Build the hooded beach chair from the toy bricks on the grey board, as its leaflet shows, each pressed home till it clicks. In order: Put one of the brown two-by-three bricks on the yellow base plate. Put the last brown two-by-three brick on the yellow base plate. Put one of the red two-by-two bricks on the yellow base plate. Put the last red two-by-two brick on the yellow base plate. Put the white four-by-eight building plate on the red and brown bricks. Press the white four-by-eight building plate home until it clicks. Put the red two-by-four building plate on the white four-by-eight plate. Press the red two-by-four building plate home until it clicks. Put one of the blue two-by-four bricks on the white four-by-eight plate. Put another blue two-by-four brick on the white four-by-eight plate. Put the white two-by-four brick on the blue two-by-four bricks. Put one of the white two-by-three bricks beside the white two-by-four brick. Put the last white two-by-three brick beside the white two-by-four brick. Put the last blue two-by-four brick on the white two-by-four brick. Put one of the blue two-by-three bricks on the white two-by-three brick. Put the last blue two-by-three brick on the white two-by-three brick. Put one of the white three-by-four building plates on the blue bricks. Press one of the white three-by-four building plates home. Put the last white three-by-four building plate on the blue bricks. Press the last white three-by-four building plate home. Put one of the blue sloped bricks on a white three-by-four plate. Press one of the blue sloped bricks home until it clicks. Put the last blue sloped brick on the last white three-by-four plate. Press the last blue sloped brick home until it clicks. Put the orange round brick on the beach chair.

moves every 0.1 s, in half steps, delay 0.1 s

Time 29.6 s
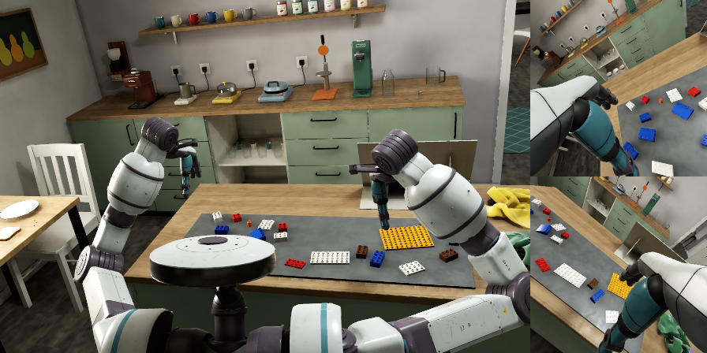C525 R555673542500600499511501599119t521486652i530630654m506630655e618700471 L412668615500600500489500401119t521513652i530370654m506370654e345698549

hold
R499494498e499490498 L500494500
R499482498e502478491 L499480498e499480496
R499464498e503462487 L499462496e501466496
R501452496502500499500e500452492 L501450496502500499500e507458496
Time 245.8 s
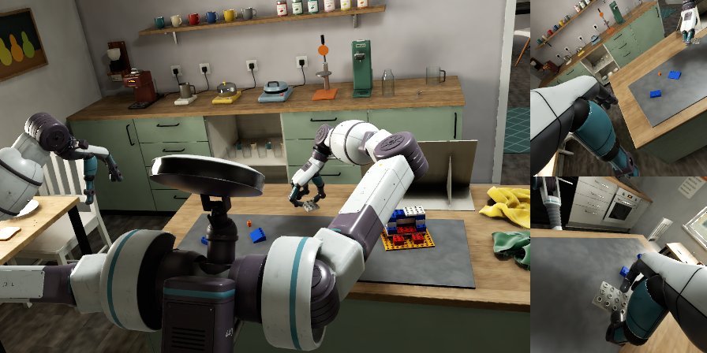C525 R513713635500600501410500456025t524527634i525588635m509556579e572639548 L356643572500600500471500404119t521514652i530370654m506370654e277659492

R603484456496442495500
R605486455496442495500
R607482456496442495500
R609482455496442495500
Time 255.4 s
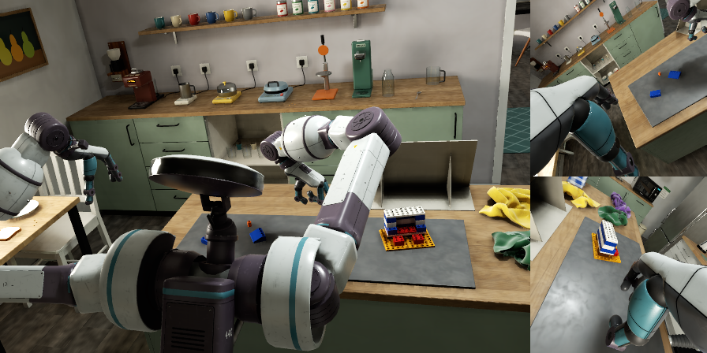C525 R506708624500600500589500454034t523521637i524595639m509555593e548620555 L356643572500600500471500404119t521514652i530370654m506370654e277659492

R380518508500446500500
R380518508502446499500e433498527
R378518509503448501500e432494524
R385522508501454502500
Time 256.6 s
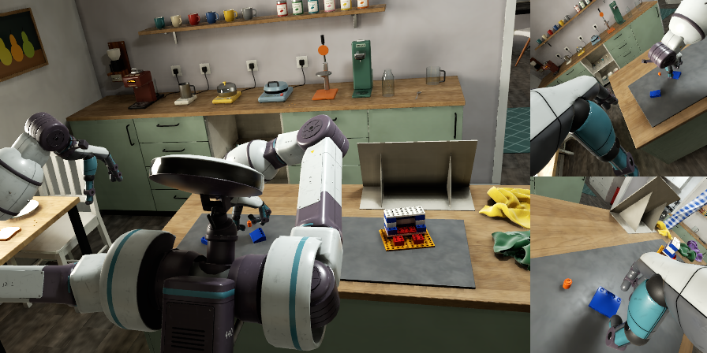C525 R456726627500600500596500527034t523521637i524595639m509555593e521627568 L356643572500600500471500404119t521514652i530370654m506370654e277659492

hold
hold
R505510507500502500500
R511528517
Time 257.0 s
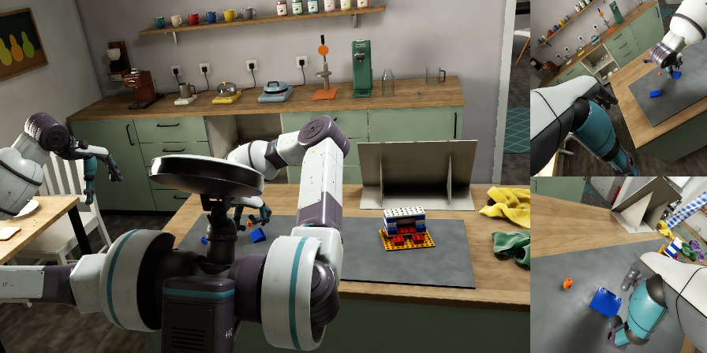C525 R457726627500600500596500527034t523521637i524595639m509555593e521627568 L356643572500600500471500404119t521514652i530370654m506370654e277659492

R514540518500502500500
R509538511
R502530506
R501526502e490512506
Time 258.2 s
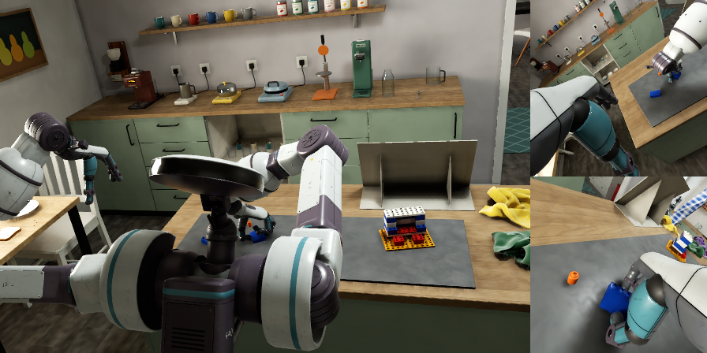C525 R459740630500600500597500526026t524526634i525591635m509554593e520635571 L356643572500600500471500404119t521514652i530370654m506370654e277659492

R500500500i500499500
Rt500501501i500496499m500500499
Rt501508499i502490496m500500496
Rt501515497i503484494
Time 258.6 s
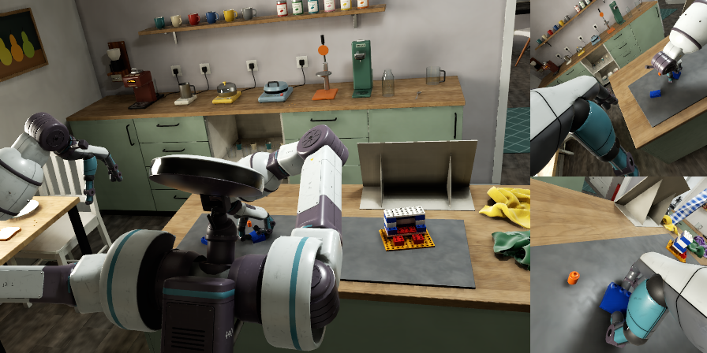C525 R459739630500600500597500526025t524526634i525588635m509554591e520635571 L356643571500600500471500404119t521514652i530370654m506370654e277659492

Ri502486495m500500496
R500500500t501516495i502485496m500500496
R500492500t501514495i502486496m500500496
R500478500t501513495i502487496m500500496
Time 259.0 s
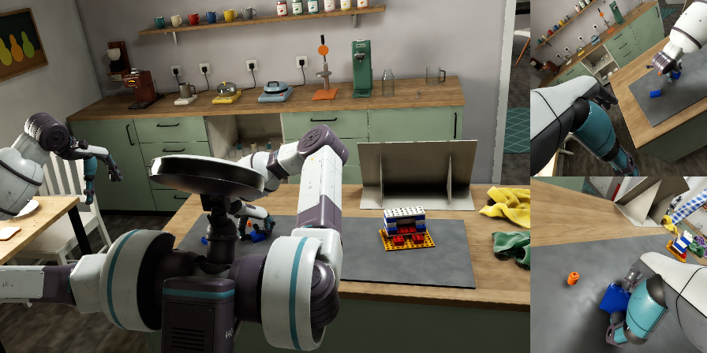C525 R459739630500600500597500526025t524526635i525587635m509554587e520635571 L356643572500600500471500404119t521514652i530370654m506370654e277659492

R504458498t501512495i502489496m500500496
R509444496500496500500t501511496i502490497m500500496
R526432496500492500500t501510496i501491497m500500496
R545424493500486500500m500501497
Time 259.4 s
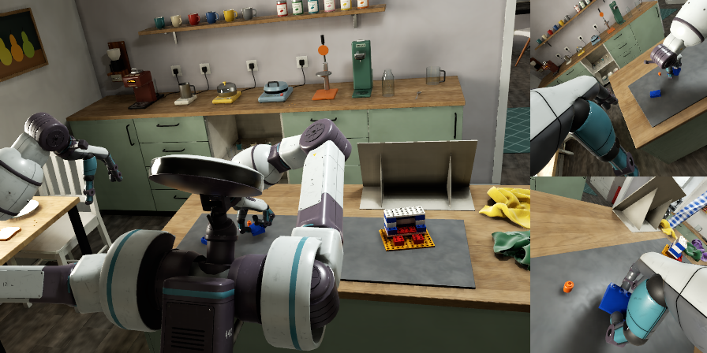C525 R461727630500600500596500529025t524526635i525587635m509555581e525627567 L356643572500600500471500404119t521514652i530370654m506370654e277659492

R571430488500482500500t501509496i501492498m500501498e574444455
R597446484500478500500t500509496e594450444
R612462482500474500500i501493498e611466438
R617474480500472500500t500508497e616478431
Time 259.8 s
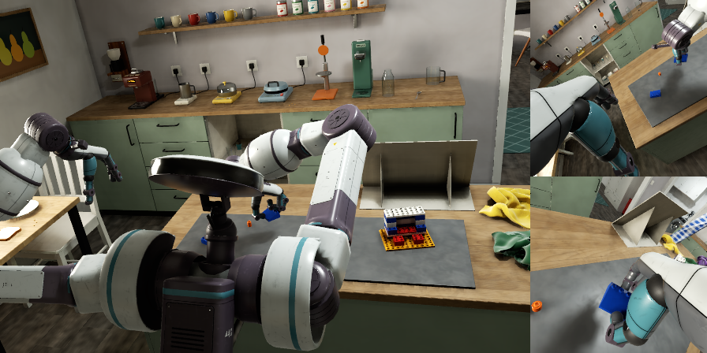C525 R477716627500600501591500542025t524526634i525587635m509556579e538618559 L356643572500600500471500404119t521514652i530370654m506370654e277659492

R619480479500470500500e615482423
R617482480500470500500
R617480480500468500500
R619484479499468498500
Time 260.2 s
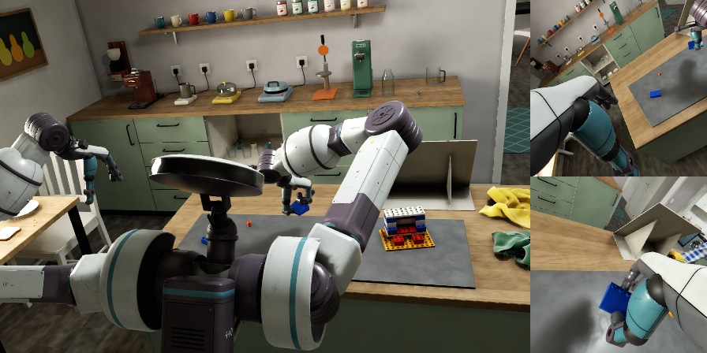C525 R503711623500600500579500562025t524526634i525588635m509556579e564614542 L356643572500600500471500404119t521514652i530370654m506370654e277659491

R620482481500468500500e604510395
R619482479500466500500e597516389
R619480479500466500500e593526384
R617482480500466500500e586534383
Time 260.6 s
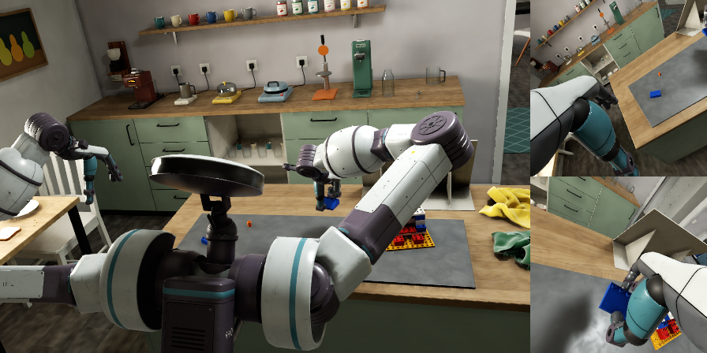C525 R532707618500600500558500582025t524526634i525588635m509556579e592619514 L356643572500600500471500404119t521514652i530370654m506370654e277659491

R615482481500468500500e584562388
R615482481502470499500e582598395
R618484482500470500500e572612401
R622484481500470500500e551580403
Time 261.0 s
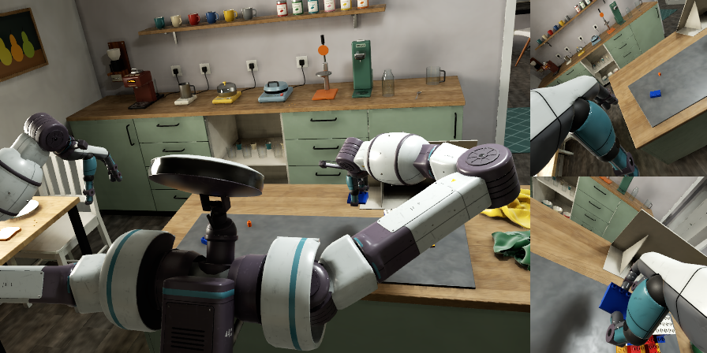C525 R557703614500600500536500593025t524526634i525588635m509556579e609637491 L356643571500600500471500404119t521514652i530370654m506370654e277659491

R622486481500470500500e534550413
R617484480500472500500e524534421
R609498481500476500500e518530432
R602514484502480499500e512528450
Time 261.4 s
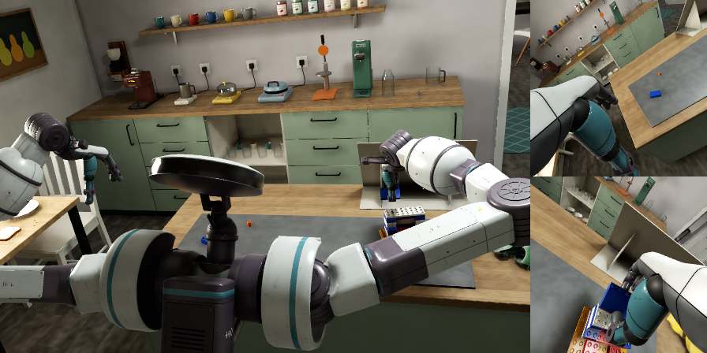C525 R583700610500600500516500599025t524526634i525588635m509556579e615646474 L356643571500600500471500404119t521514652i530370654m506370654e277659492

R579532487500484500500
R551546492500486500500
R527548498500490500500
R510538498
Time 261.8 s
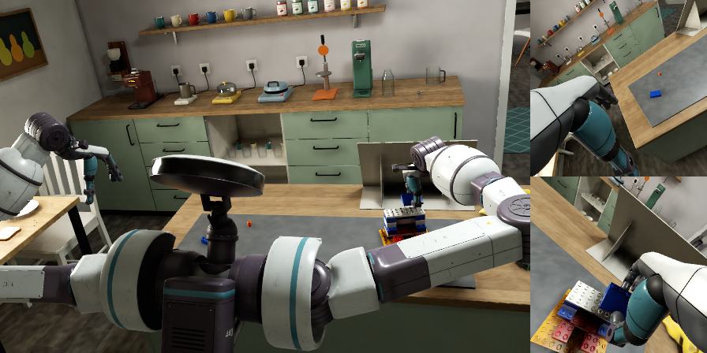C525 R595709608500600500505500600025t524526634i525588635m509556579e616651469 L357643572500600500471500404119t521514652i530370654m506370654e277659492

R502522499
R500510500502500499500
hold
hold
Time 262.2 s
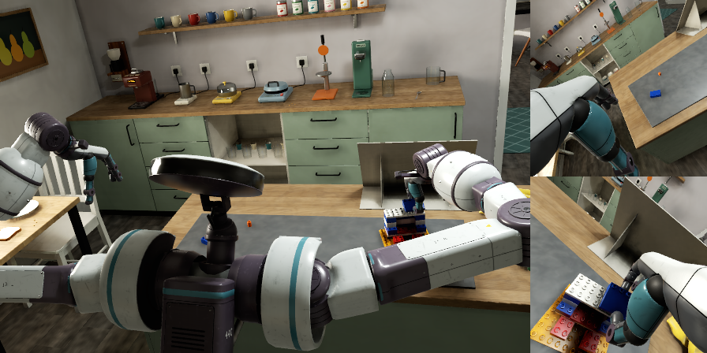C525 R596712608500600500504500600025t524526634i525588635m509556579e616652469 L356643572500600500471500404119t521514652i530370654m506370654e277659492

hold
R500502500496500502500
R501502502493500503500
R502504504493502503500
R500504504494502502500
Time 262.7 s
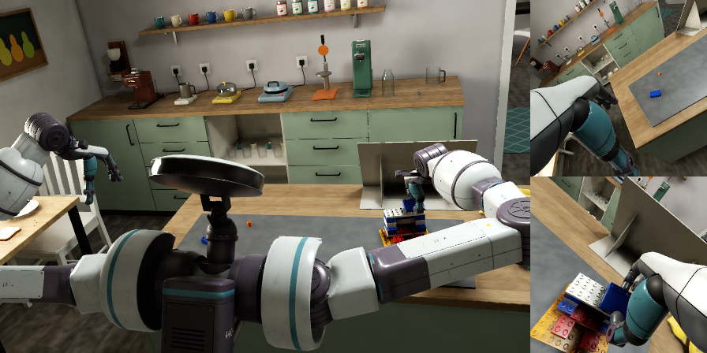C525 R596712608498600497505503600025t524526634i525588635m509556579e616652471 L356643571500600500472500404119t521514652i530370654m506370654e277659492

R501506502494502502500
R503506501
R500508500
R500508500
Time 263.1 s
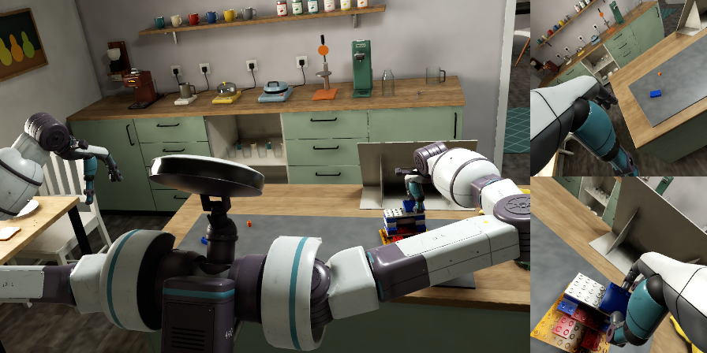C525 R596714609497600494506506600025t524526634i525588635m509556579e616652473 L356643572500600500471500404119t521514652i530370654m506370654e277659492

R500510500
R500510500
hold
hold
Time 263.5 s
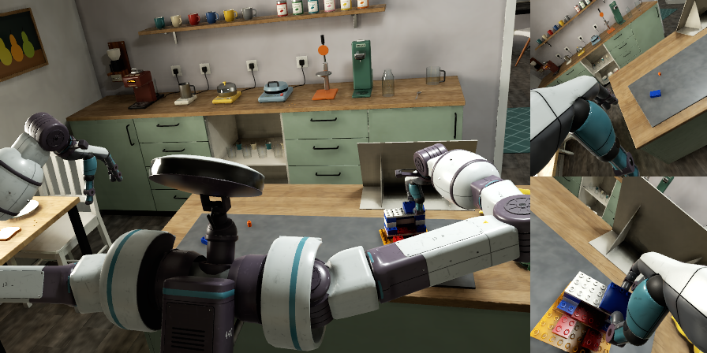C525 R596715609497600494506506600025t524526634i525588635m509556579e616652473 L356643571500600500471500404119t521514652i530370654m506370654e277659492

Rt501509496i501492498
hold
R500500500
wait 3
Rt500508497i501493499
Rt500503499i500497500
Rt500499500i500500499
Ri500501500
Rt500499500
Rt500498500i500501500
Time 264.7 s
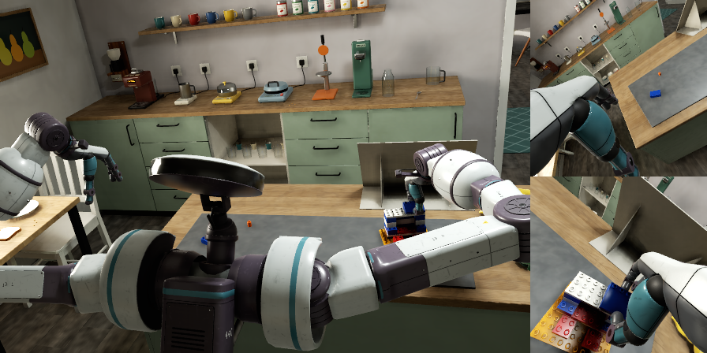C525 R596715609497600494506506600027t524525634i525589635m509556579e616652473 L356643572500600500471500404119t521514652i530370654m506370654e277659492

Rt500497500i500503500
Rt499495505i499507504m500499503
Rt500497503i499505504m500499507
Rt500499502m500498509
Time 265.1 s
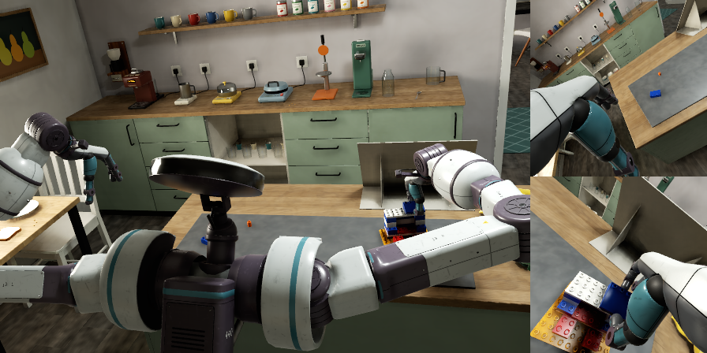C525 R596715609497600494506506600034t523521637i524595639m509554582e616652473 L356643572500600500471500404119t521514652i530370654m506370654e277659492

Rm500500509
Rm500500506
R500496500m500501504
R500488500
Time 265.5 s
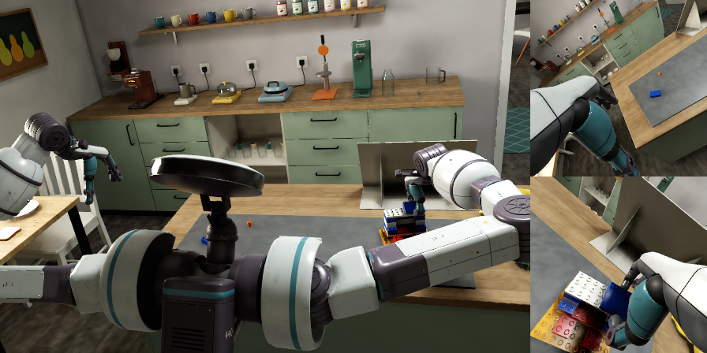C525 R596715609497600494506506600033t524521637i524595639m509554592e616652473 L356643572500600500471500404119t521514652i530370654m506370654e277659492

R500480500
R501468502
R500458506502500499500t500501498i500498498
R500468515504500498500t500501500i500498500
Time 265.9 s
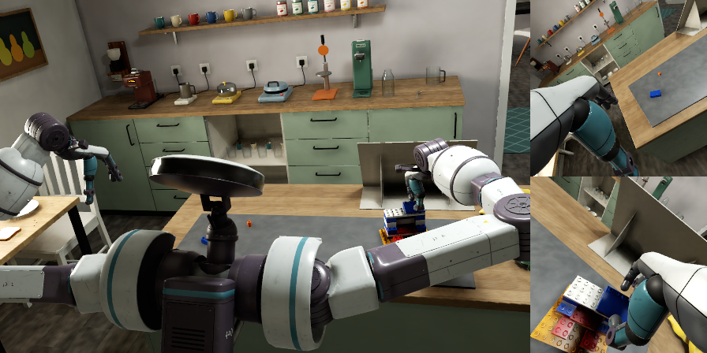C525 R596708609497600495506505600033t524522637i524595639m509555592e616651473 L356643572500600500471500404119t521514652i530370654m506370654e277659492

R500488522506500498500t500504499i500496499m500500499
R501500523505500496500t500502497i500499497m500500501
R500504522505500496500t500502500i500498499m500500499
R500512515506500498500t501505500i501495499m500500496
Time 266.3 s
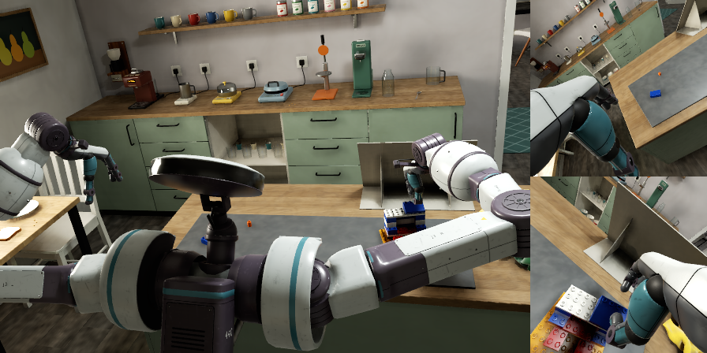C525 R596707614500600498506502600029t524524635i524592636m509554592e615650476 L356643572500600500471500404119t521514652i530370654m506370654e277659492

R501522508t500499501i500501500m500500501
R501524502t500500499i500500499m500500501e500500500
R500518500t500497498i500503499m500500503
R500514500
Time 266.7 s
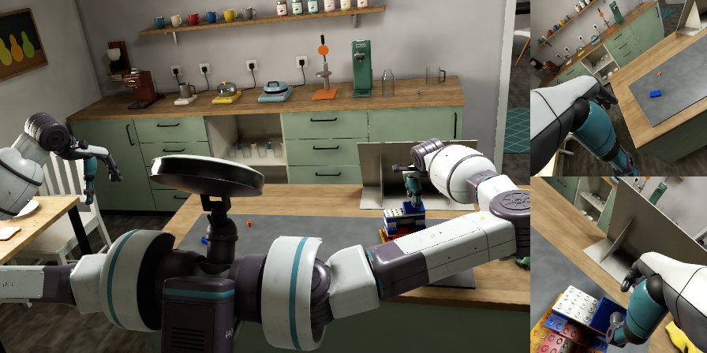C525 R596711615500600500506500600027t524525635i525591636m509554592e615651476 L356643572500600500471500404119t521514652i530370654m506370654e277659492

R500516500
R500518500t501499500
R502522499
R503526501t502498501
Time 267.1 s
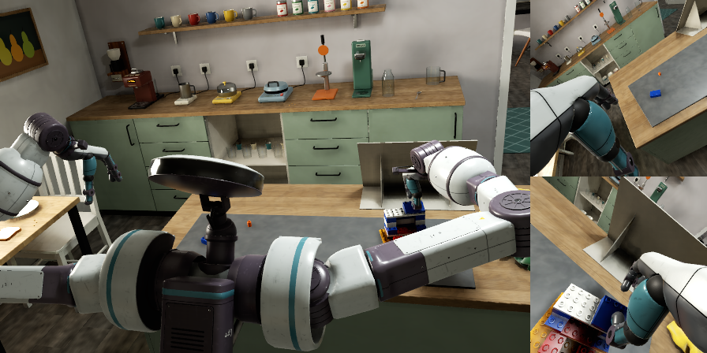C525 R596712615500600500506500600028t523525631i525592635m509554593e615651476 L356643571500600500471500404119t521514652i530370654m506370654e277659492

R503530501t502497503
R503534503t502497503
R503540503
R501544502t503496504
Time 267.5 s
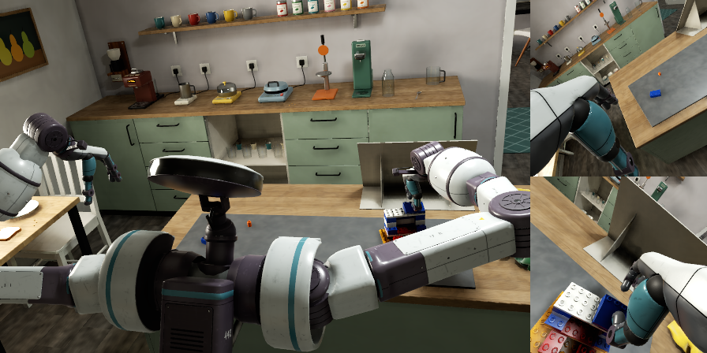C525 R596713615500600500506500600027t523526630i525592635m509554593e615651476 L356643571500600500471500404119t521514652i530370654m506370654e277659492

R503550501
R503550503t504495505
Rt504494505
Rt505494506
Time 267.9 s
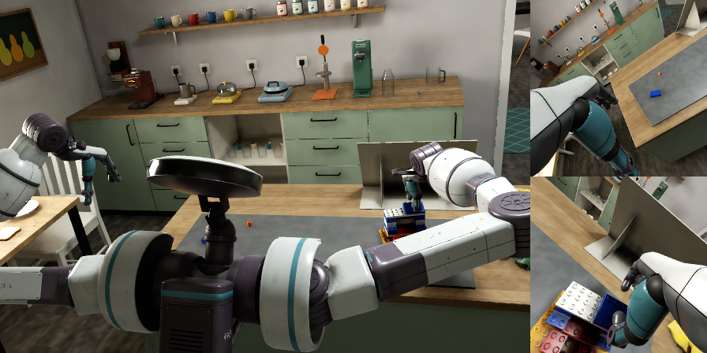C525 R596713615500600499506501600027t522526630i525592635m509554593e615652477 L356643570500600500471500404119t521514652i530370654m506370654e277659492

Rt505493506
hold
R503538503t505493507
R503524503t506492507
R503510503t506492507
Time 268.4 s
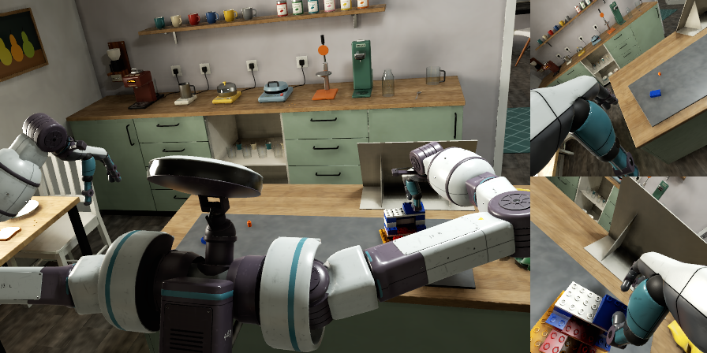C525 R596713615500600499506501600028t523525631i525592635m509554593e615652477 L356643571500600500472500404119t521514652i530370654m506370654e277659492

R503498501t506493507
R502484499t504496505e501494491
R500470500t501499502e499484492
R499460498t497504497e498486496
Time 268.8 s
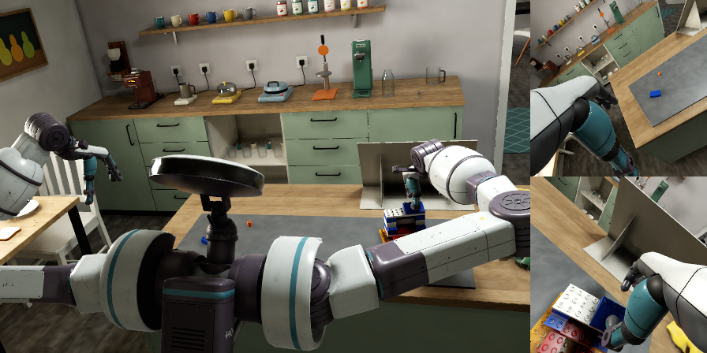C525 R596710615500600499506501600036t529517639i525592635m509554593e615650476 L356643572500600500472500404119t521514652i530370654m506370654e277659492

R497462499t496506495
R486456502
R471452503500504500500t498501501i499502503
R439458505500506500500t498498503
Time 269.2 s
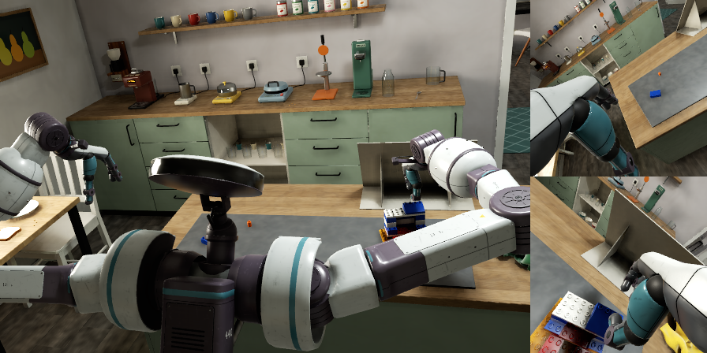C525 R595702615500600500506500600030t525523634i525592635m509554593e615648476 L356643571500600500472500404119t521514652i530370654m506370654e277659492

R410472507500508500500i499502503e490470523
R387490509500510500500
R378504509500510500500
R376514509498510501500e481474555
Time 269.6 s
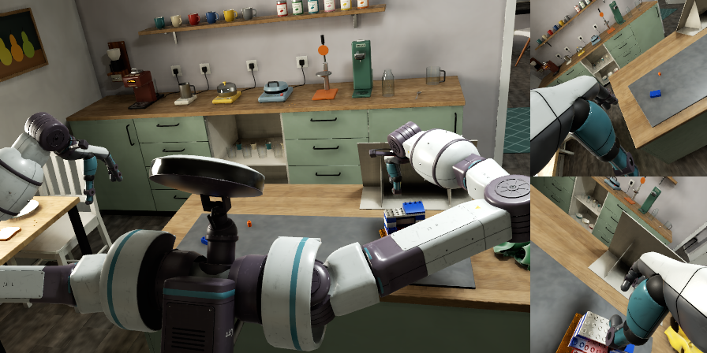C525 R574696617500600500513500599033t523521637i523595639m509554593e612642484 L356643571500600500472500404119t521514652i530370654m506370654e277659492

R376516509498512501500e476470564
R375516510500514500500e471472572
R375518510500514500500e466472576
R376516509500512500500e460470581
